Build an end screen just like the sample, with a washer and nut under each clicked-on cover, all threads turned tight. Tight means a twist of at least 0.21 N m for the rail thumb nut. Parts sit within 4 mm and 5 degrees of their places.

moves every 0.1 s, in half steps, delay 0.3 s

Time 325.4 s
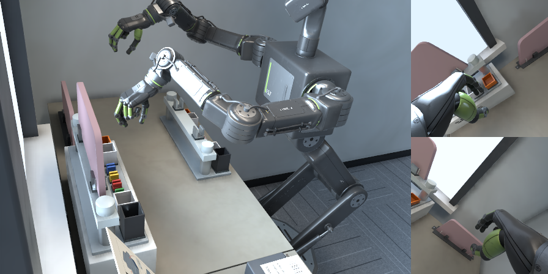C533 R436629582465594493417466457036t515521624i523572626m506572625r490540566l478539560e503635650 L460661514500600499593500537036t515479625i523428626m506428625r490459566l478461560e537631470

R461556481489504478500e482560418
R472570480490504476500e490558420
R481582479491502473500e496554426
R492586479493500472500e502548436
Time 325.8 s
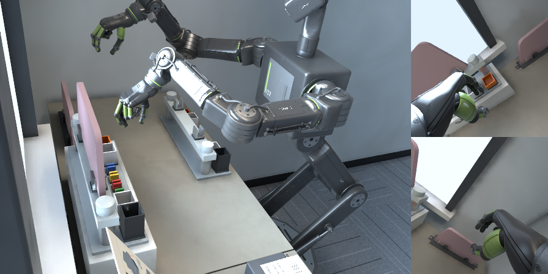C533 R424634577475596486412471462036t515521624i523572626m506572625r490540566l478539560e496647631 L460661514500600499593500537036t515479625i523428626m506428625r490459566l478461560e537630470

R499586479493498472500e506542443
R505574481495498475500e509534453
R509560483496498481500e506526464
R511542487497498488500e506518478
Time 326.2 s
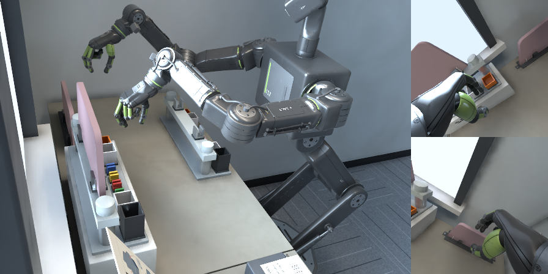C533 R421650573493598481408486464036t515521624i523572626m506572625r490540566l478539560e496656620 L460661514500600499593500537036t515479625i523428626m506428625r490459566l478461560e537630470

R508522493500500493500e503508486
R503504498501500497500
hold
R503496498
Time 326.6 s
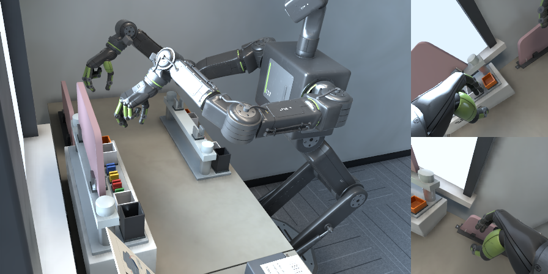C533 R423665569509597477408500462036t515521624i523572626m506572625r490540566l478539560e498662612 L460661514500600499593500537036t515479625i523428626m506428625r490459566l478461560e537630470

hold
hold
hold
R503496498
hold
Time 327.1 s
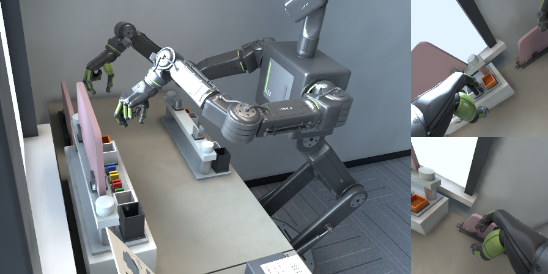C533 R423665569510597477407500462036t515521624i523572626m506572625r490540566l478539560e498662612 L460661514500600499593500537036t515479625i523428626m506428625r490459566l478461560e537630470

hold
B500499500
B504492499
R504496500 B509481497
L498500504 B515468494
B520457492
B524449491
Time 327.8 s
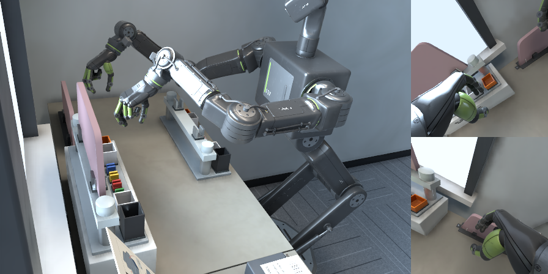C533 R421664571509597477407500462036t515521624i523572626m506572625r490540566l478539560e495662615 L458661516500600500593500537036t515479625i523428626m506428625r490459566l478461560e534630473

B525445491
B525445491
B524449492
B521456493
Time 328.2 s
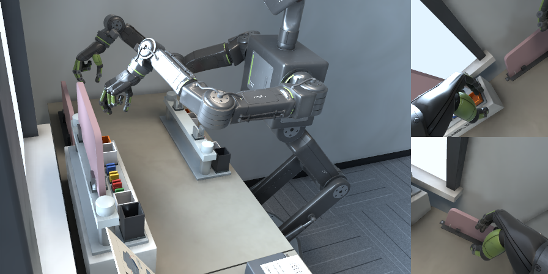C533 R404665594509597477406501465036t515521624i523572626m506572625r490540566l478539560e481662634 L440662538500600499594500534036t515479625i523428626m506428625r490459566l478461560e515630491

B516465494
B511476495
B505489498
hold
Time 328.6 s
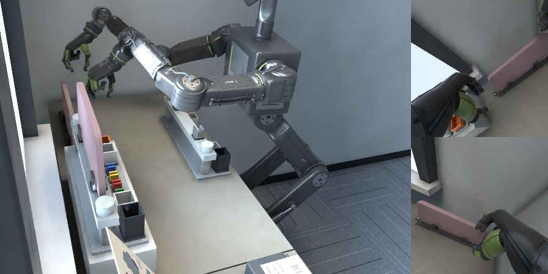C533 R390665614509597476406501467036t515521624i523572626m506572625r490540566l478539560e468662652 L424662557500600499595500532036t515479625i523428626m506428625r490459566l478461560e499630508

hold
hold
hold
hold
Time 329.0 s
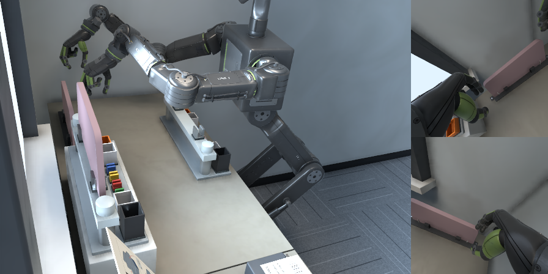C533 R389664616508597477406500467036t515521624i523572626m506572625r490540566l478539560e466662655 L423661559500600499595500532036t515479625i523428626m506428625r490459566l478461560e497630510

hold
hold
hold
hold
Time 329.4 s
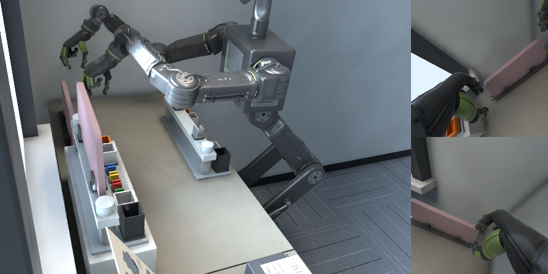C533 R389665617509597476406501467036t515521624i523572626m506572625r490540566l478539560e466662655 L422662560500600499595500532036t515479625i523428626m506428625r490459566l478461560e497630511

R482512481500496500500 L484504496
R459526466500494500500 L461512493500498500500
R454534462 L440522489500496500500
R464534468499496503500 L427526487501494502500
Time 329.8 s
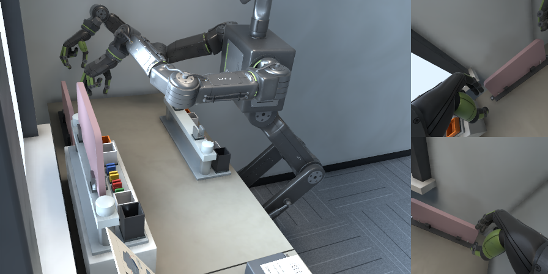C533 R387666615509597477406500466036t515521624i523572626m506572625r490540566l478539560e465661654 L421662559500600499595500532036t515479625i523428626m506428625r490459566l478461560e496630512

R481522479 L433528489501494502500
R495506491 L446526490
L463526492
R504498500 L475526494e492502530
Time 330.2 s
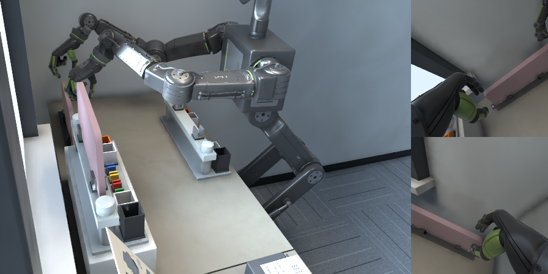C533 R379673608510597476407500463036t515521624i523572626m506572625r490540566l478539560e464657648 L407668557501600500594499535036t515479625i523428626m506428625r490459566l478461560e493632522

L488518495e496494516
L496506498e498492508
L502500499
hold
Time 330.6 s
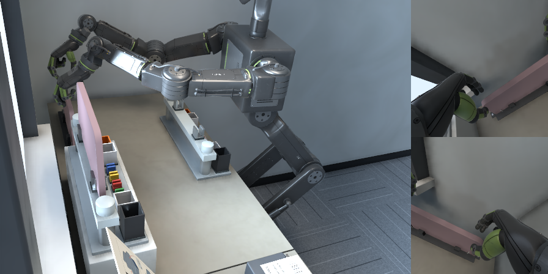C533 R379674608509597476407500463036t515521624i523572626m506572625r490540566l478539560e464657648 L400673556501600500593500536036t515479625i523428626m506428625r490459566l478461560e491632528

hold
R499516498
R496538500502498499500t500505500i500494500m500495500 L503500498
R497550499 L502518499500498500500
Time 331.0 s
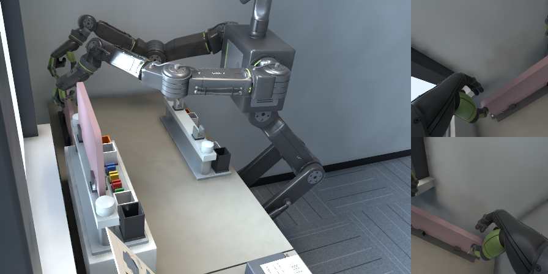C533 R379673608509597476407500463036t515521624i523572626m506572625r490540566l478539560e464657648 L400674556500600500593500536036t515479625i523428626m506428625r490459566l478461560e491631528

R502544499i500494500m500495500 L503536501500496500500t500493500i500506500m500505500
R503528498t500504500i500494500m500495500 L504546502500496500500
Rt500504500i500494500m500495500 L504544500t500493500i500506500m500505500
Rt500504500i500494500m500495500 L503528498t500494500i500506500m500505500
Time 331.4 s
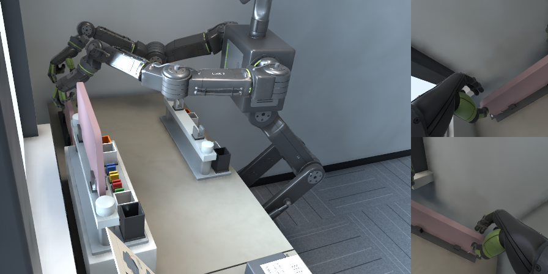C533 R378683608510597477407501462026t515526624i523566626m506567625r490540566l478539560e465660648 L399678556500600500593500537034t515478625i523429626m506429625r490459566l478461560e491633529

Rt500504500i500494500m500495500 Lt500495500i500506500m500505500
R504498500t500504500i500494500m500495500 Lt500495500i500506500m500505500
Rt500504500i500499499m500495500 Lt500495500i500506500m500505500
Rt500501500i500496499m500499500 L503498498t500499499i500506499m500505500
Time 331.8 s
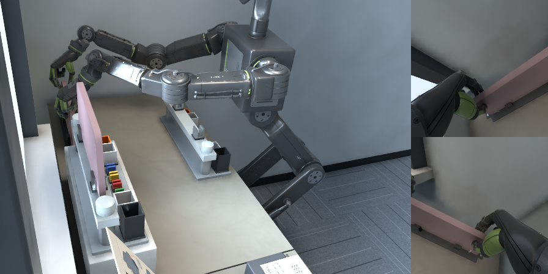C533 R378684608510597477407500462015t515530624i524560626m506561625r490540566l478539560e465661648 L399684557500600500593500538018t515469625i523438626m506436625r490459566l478461560e491637529

Rt501513496i498490497m499494497r500500499l500500499 Li500501499m500505500
Rt503526490i497484495m499488494r500500497l501500497 Lm500505500
Rt504535484i496481492m499485492 Lt501490498i499505499m500502499l500500499
R502500499r500500497 Lt502477493i498512497m500507496r500500497l501500497
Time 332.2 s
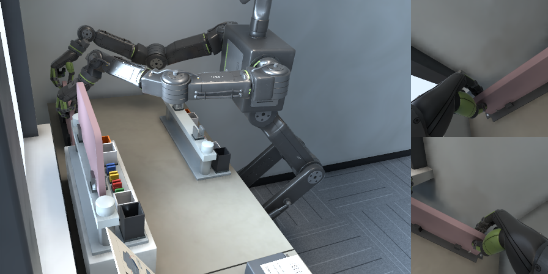C533 R378684608510597477407500462012t515531625i524558626m506559625r490540566l478539560e465661648 L399684557500600500593500538014t515470625i524442626m506441625r490459566l478461560e491637529

Rt504534484i496480491m499484492r500500497l501500497 L504500500t504466486i497517494m499513493
Lt504464483i497519491m499516491r500500497
Rr500500497 Li496520491r500500497l501500497
Ri498479491r500500497l500500498
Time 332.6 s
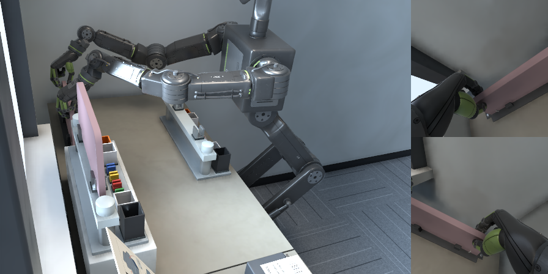C533 R378684608510597477407500462010t515533624i523558626m507558625r490540562l479539556e465661648 L400684557500600500593500538011t515467624i524442626m507441625r490460564l479461558e491637529

Lr500500497
R504496500 L503494498r500500497l500500498
R504478500r500501498l500501498 L503478498
R504456500 L503458498t505465484r500499497l500500498
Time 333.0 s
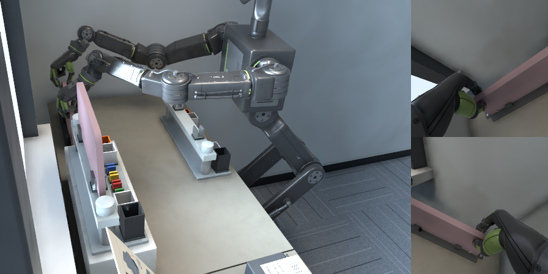C533 R378684608510597477407500462010t515533624i523558626m507558625r490540559l479539553e465661648 L400684557500600500593500538010t514467624i520442626m508442625r490460561l479461555e491637529

R504442500 L503444498
R504444500i496480491r499501499l500501499 L503446498
R503464498 L503466498r499499499l500499499
R503486498 L503486498
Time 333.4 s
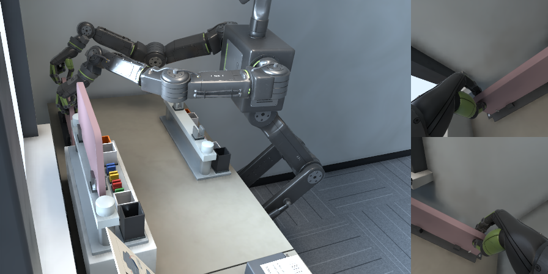C533 R378678609510597477407500463010t515533624i524558626m507558625r491541557l479540551e464658648 L399678557500600500593500538010t514467624i520442626m508442625r491459558l479461553e491634529

Rr500502499l500501500
Lt504465484m497516492r500499499l500499499
B499500500
B492502499
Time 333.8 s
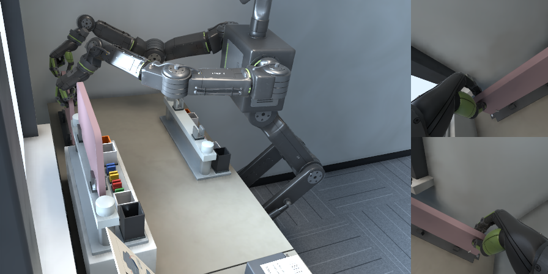C533 R378674609510597477407500463010t516533624i526557626m507558625r490542556l478541551e463655648 L400674557500600500593500538010t514467624i520442626m508442625r490458557l479460552e491632529

B479506498
B465510496
B454514495
B446516494
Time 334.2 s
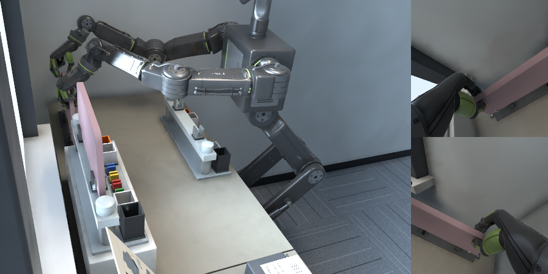C533 R381675609510597477407501463010t516533624i526557626m507558625r490543556l478542551e467656648 L402675557501600500593499537010t513467624i519442626m504442625r490458556l478459551e495632529

B444517494
B447515494
B454513495
B465510496
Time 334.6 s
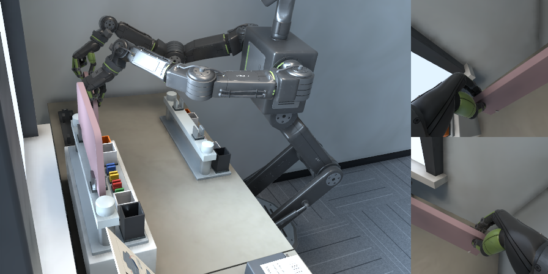C533 R406673612509597477407500464010t516533624i526557626m507558625r490543556l478542551e491656649 L426673560500600500593500536010t513467624i519442625m503442625r490458556l478459551e517632530

Lt505466484i501521491m502515492l500499500 B479506497
hold
hold
Lt504466484m498516491r500499500
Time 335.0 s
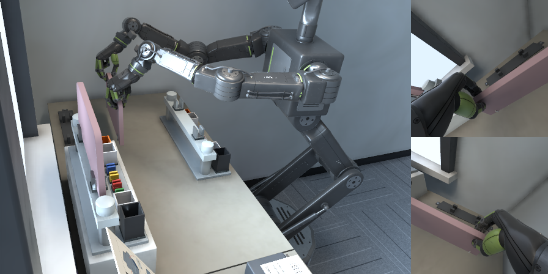C533 R423673614509597477406500466010t516533624i526557626m507558625r490543556l478542551e508655650 L442673561500600500594500535010t513467624i519442626m504442625r490458556l478459551e532632532

hold
hold
R512488500 Lm502515493
hold
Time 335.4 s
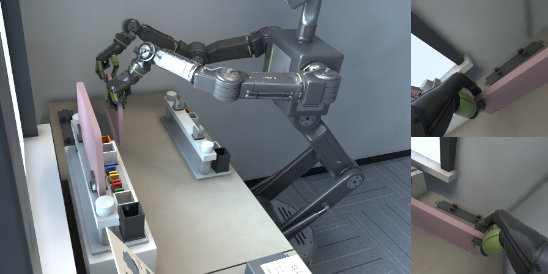C533 R420675614509597477406501466010t516533624i526557626m507558625r490543556l478542551e508655650 L440675562501600500594499535010t512467624i519442625m503442625r490457556l478458551e532632532

hold
hold
hold
R511472498e499492498 L512472497t503466485m500516492e501480495
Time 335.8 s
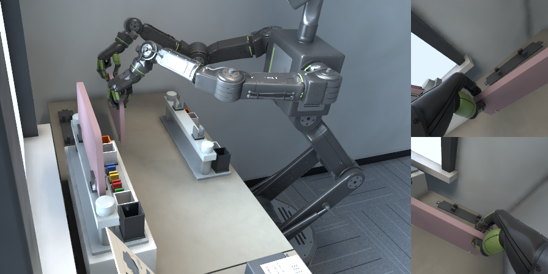C533 R422674614509597477406500466010t516533624i526557626m507558625r490543556l478542551e508656650 L442674562500600500594500535010t513467624i519442625m505442625r490457556l478458551e532632531

R523446496i493479491e497488502 L523446496e502464480
R549434492 L549434492e510464454
R574438488500498500500 L574440488e517472431
R590448484m498487493 L592448487502498499500t504465484m501514492e526476422
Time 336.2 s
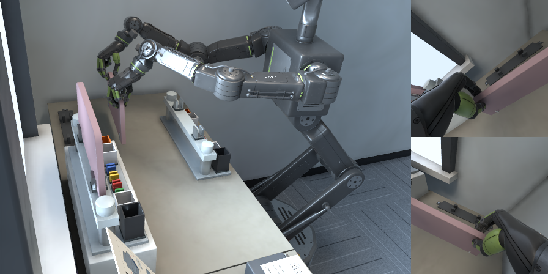C533 R423669614509597477406500466010t517532624i528557626m507557625r490543556l478542551e508655651 L443669561500600500594500535010t512467624i518442625m504442625r490457556l478458551e533628529

R594452482499496498500 L600454487e527480428
R596460482501496497500 L600460487
R597460484 L601460489
R597462484499496498500i490480490m499488494e507510519 L601462489501498497500
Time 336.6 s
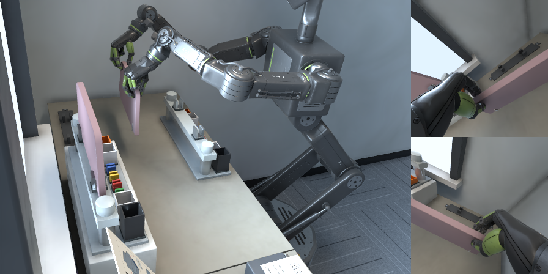C533 R440658611508597477406500466010t518531625i530555626m506556625r490543556l478542551e510662653 L461658559499600500593501536010t512467624i518443625m504442625r490457556l478458551e538622512

R597462484e503496540 L602462488
R597462484e499482549 L601462489
R597462487501496497500t504536483i496480491m499487493e496472549 L601462486499498498500e535468461
R596464485e494464548 L601464486e545444462
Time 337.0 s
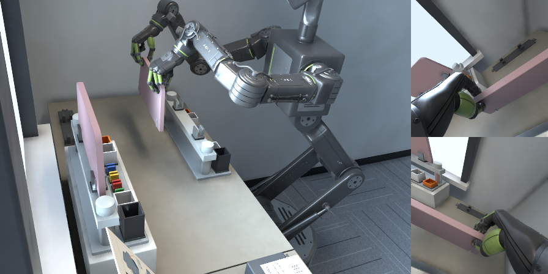C533 R461650608508597477407500464010t516531624i524556626m506557625r490543556l478542551e512664658 L482650556499600500593500537010t512467624i518443625m504442625r490457556l478458551e544619500

R592470487e494462545 L599470486e553430464
R580482490e498468536 L583482488e548442471
R560494492e501478530 L567494491e533470478
R536510495501498497500e506488529 L543512493501500497500e517496485
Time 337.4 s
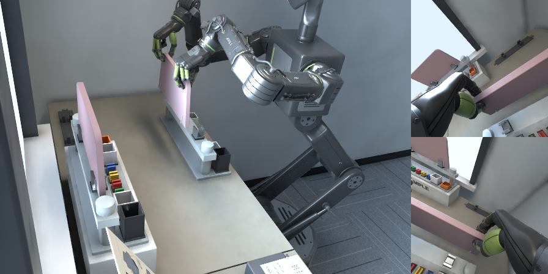C533 R481643605509597478407500463010t515532624i520557626m505557625r490543556l478542551e511658668 L503643553499600500593501538010t512467624i518443625m504442625r490457556l478458551e554609492

R518520499e509494534 L523522496
R507518500e508496530 L511520498t503466484i501521490m501514493
R505510501e506496522 L507512500
R503502501e503492517 Lt502466484i500520491
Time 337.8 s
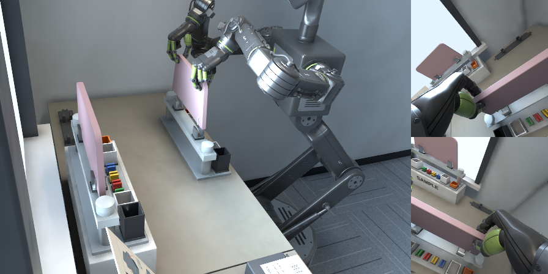C533 R491645604510597478408501462010t515532624i520557626m505557625r490543556l478542551e512655674 L512645552500600500593500538010t512467624i518443625m504442625r490457556l478458551e559606488

Re502490515 L504500500i498516493
R502498499t504536483i500481491 Li496515494
L503498501i495513494
Li496515494
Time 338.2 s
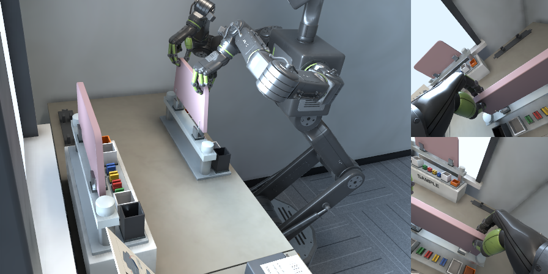C533 R491647604510597478408501462010t514532624i520557626m505557625r490543556l478542551e513653678 L513647552500600500592500538010t513468624i526443626m504442625r490457556l478458551e559607488

Rt501535484 Lt502466485i496517493
hold
R500498496e499496503 L502498499500500500500
R499500494498498501500e502494511 L501500497
Ri493481491 Lt503466485i497518492
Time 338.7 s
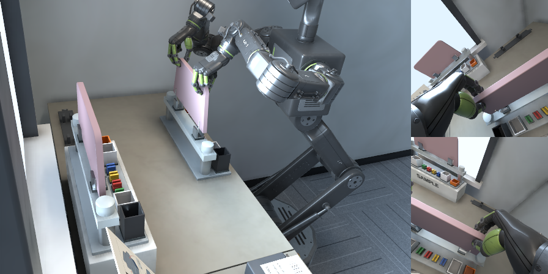C533 R491647604510597478407501463010t516531624i527556626m505556625r490543556l478542551e513653679 L513647552500600500592500538010t512467624i524442626m504442625r490457556l478458551e559607488

hold
L503498501
hold
hold
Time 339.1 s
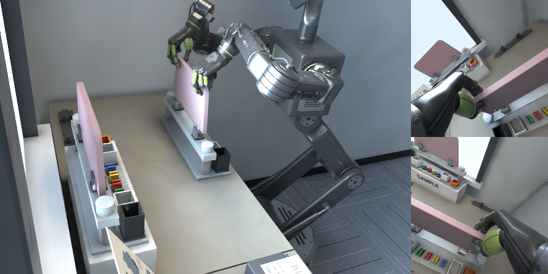C533 R491647603510597478407501462010t516531624i527556626m505556625r490543556l478542551e514652680 L513648551500600500592500538010t512467624i522443626m504442625r490457556l478458551e559607488

R503498501i492480490 L503500501
R503500501501498497500e502492511 L502502503502500499500
R503508501e505490516 L502508503
R503512501e507494519 L503512501
R504510500 L503510501
L503504501t504466485i498519492
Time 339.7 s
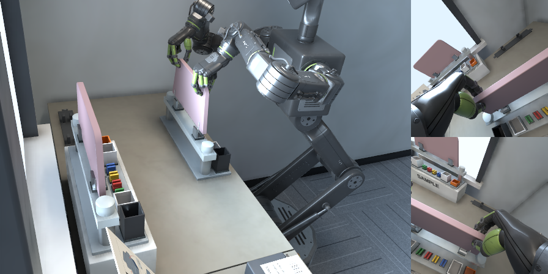C533 R491648603511597478407501462010t516531624i527555625m505556625r490543556l478542551e514651681 L513648551501600500592499539010t512467624i522443626m504442625r490457556l478458551e559607488

R503498498t501536483i492479490
hold
Li495516493
Ri498480491
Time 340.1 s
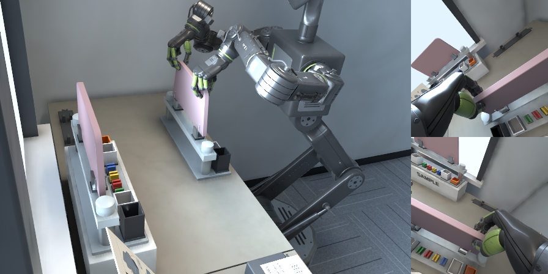C533 R491650604511597478407502462010t516531624i527555625m505556625r490543556l478542551e515651683 L513651552501600500592499539010t513467624i525443626m504442625r490457556l478458551e558609487

R502500499 L503500501
R503512501i501482493m501486493 L502512499
R501524502 L503526498
R501530502 L504530500
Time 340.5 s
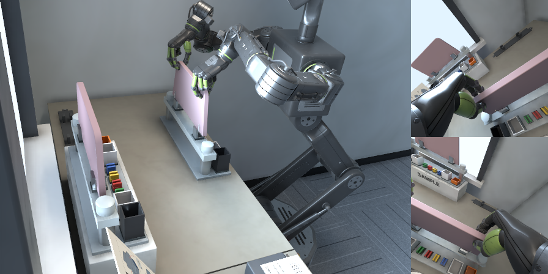C533 R491650603511597478408502461010t513532624i516556625m504557625r490543556l478542551e515651683 L513651552501600501592499539010t514468625i527443626m504442625r490457556l478458551e558609487

R503528501i499480491m499488494 L503526501t503465484i494517492
R504518500 L503516501
L503506501
hold
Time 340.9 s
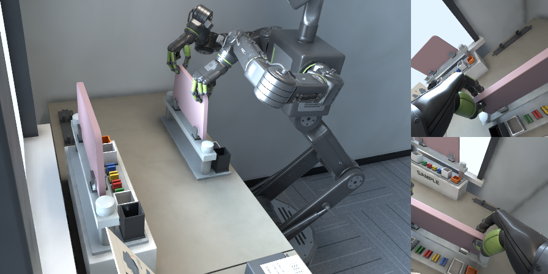C533 R491656604511597478408502462010t515532624i522557626m508557625r490543556l478542551e517655685 L513656551501600500592499539010t514468625i527443626m504442625r490457556l478458551e557612487

R502500496 Lt504465485i494518492
hold
Li495519491
R503502498500500500500t500528489i497485494m498492496 Lt504473490i499516494m501510495
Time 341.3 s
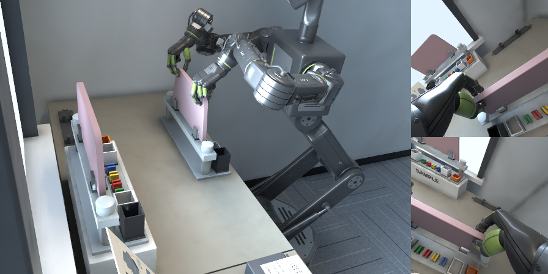C533 R491657604511597478408502462010t515532624i524556626m508557625r490543556l478542551e517655686 L513657552501600501592499539010t513467625i526443625m504442625r490457556l478458551e557613487

Rt500510497i499495498m499497499 Lt502491498i502506498m501504499
Rt500499500i500501500m500501500 L502500496t501501500i502499500m500499500
Rt500497500i500503500m501503500 Lt500503500i500497500m499497500
Rt500495500i500505500m501505500 L502500499t500504500i500495500m499495500
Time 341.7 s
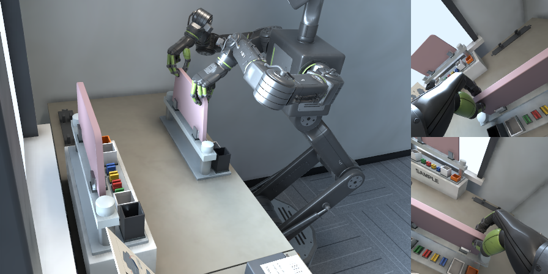C533 R491657604511597478407502462010t515532624i524556626m508557625r490543556l478542551e517655685 L513657552501600501592499538010t512467624i519442625m504442625r490457556l478458551e557613487

R503500498t500493500i500511499m500510500r500498504l501498502 Lt501506499i501491500m500491500r500502503l501502502
R503492498t500496500i500509499m499507500l500499503 L503492498t502504499i501493500m501494500r500501503l500501503
R502466499t499500500i500505500r500498507l501498506 L503476498t502502500i501496500m502497500r500502507l501502505
R502440499503500501500t500502500m499500500r500500504l500499503 L502458499t501499500i501500500r500500504l500501503
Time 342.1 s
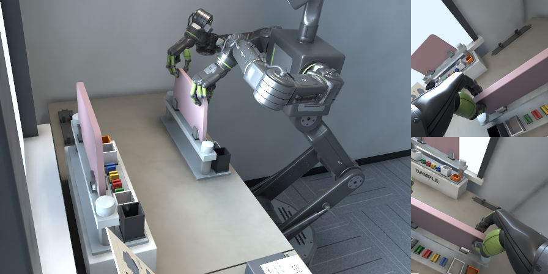C533 R491658604511597478408502462019t515527624i524561626m508561625r490543556l478542551e517655685 L513658552501600501592499538018t513471625i522438626m504438625r490457556l478458551e557613487

R503426498513500506500t500502500i500499500m499500500r500500503l501498503e471430482 L503438501r500500504l501502503
R505424497522500513500r500500502l501499503e473402481 L503426501498500501500r500500502l501501503e509456511
R505438497528500516500t500501500r500500502e478404478 L503432501e513450511
R505458497528500516500r500500502e484422477 L503448501498500501500r500500502e517452509
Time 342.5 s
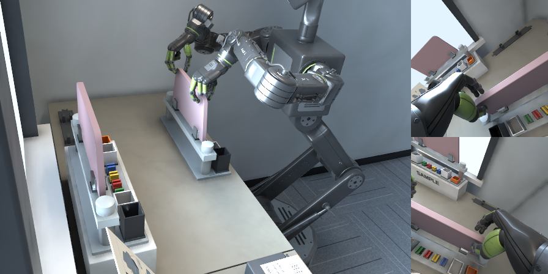C533 R491650603510597480408502462027t515526624i524568626m507567625r490541562l478540556e513647682 L513652552501600501592499538026t515474624i524433626m506433625r490459562l478460556e558609487

R503478498518500510500r500500502e493456484 L502472499r500500502l500500501e512472505
R502492499507500503500e498484492 Lr500501501
Rr500499501 Lr500501501
hold
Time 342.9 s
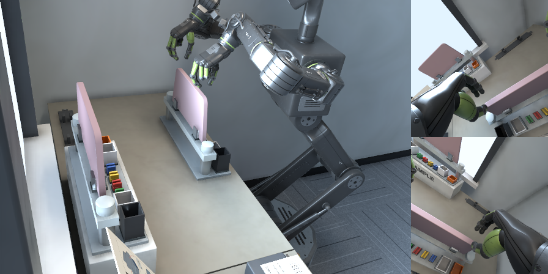C533 R491638603499600499408499462025t515527624i524567625m506567625r490541565l479539559e510631678 L513639552500600499592500538025t515473624i524433626m506433625r490459565l479461559e561600489

Rl500500501
hold
hold
R503500501
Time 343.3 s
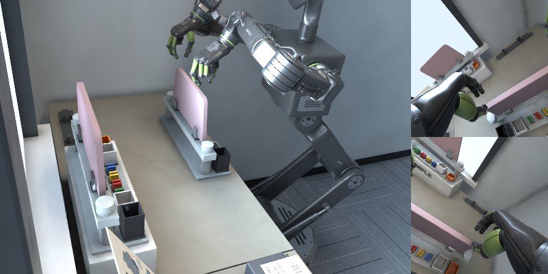C533 R491638603499600500407499462025t515527624i524567625m506567625r490540566l479539559e510630678 L513639552500600499592500538025t515473624i524433626m506433625r490460566l479461559e561600489

hold
hold
hold
hold
hold
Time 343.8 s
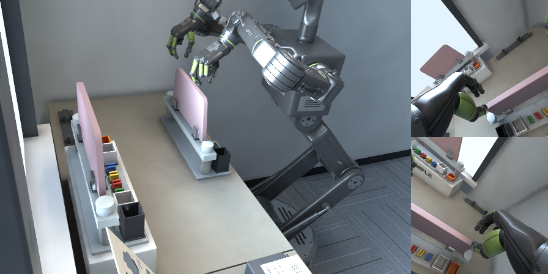C533 R491639604499600500408499462025t515527624i524567625m506567625r490540566l479539560e510631678 L513639552500600499592500538025t515473624i524433626m506433625r490460566l479461559e561600489

hold
hold
hold
hold
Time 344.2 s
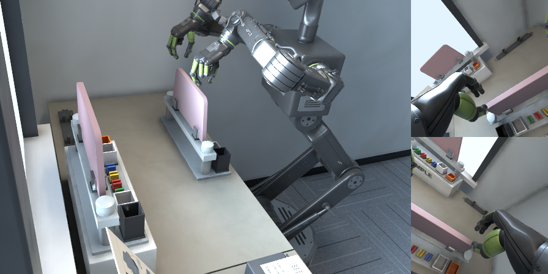C533 R491639604499600500408499462025t515527624i524567625m506567625r490540566l479539560e510631678 L513639552500600499592500538025t515473624i524433626m506433625r490460566l479461559e561600489

hold
hold
hold
hold
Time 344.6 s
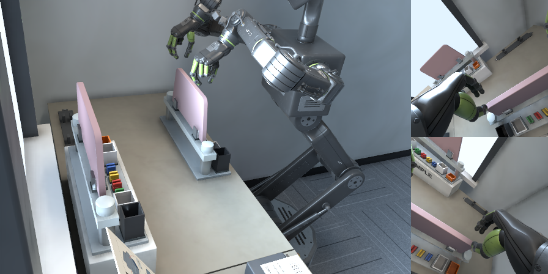C533 R491639604499600500408499462025t515527624i524567625m506567625r490540566l479539560e510631678 L513639552500600499592500538025t515473624i524433626m506433625r490460566l479461559e561600489

done
